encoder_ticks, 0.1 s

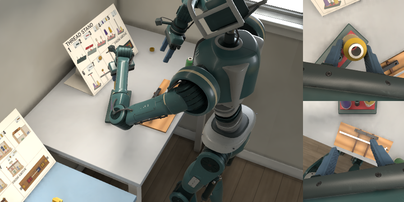R joints 94 23 -67 133 -92 98 67, 306 -10 332, 29 24 -93, 67 -74 1, 67. L joints 52 20 -54 98 -135 91 25, 516 43 145, 32 -21 -93, -53 -85 1, 44. Torso joints 479. Base. Camera -412 1210 1404, 39 -61 -69, -84 -55 1
3112,2307,1285,3558,1000,3163,2809,67,2639,2280,1430,3160,516,3083,2336,44,479,0,0,2048

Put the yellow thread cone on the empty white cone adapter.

3112,2306,1285,3558,1001,3164,2809,67,2614,2283,1414,3145,495,3044,2330,34,479,0,0,2048
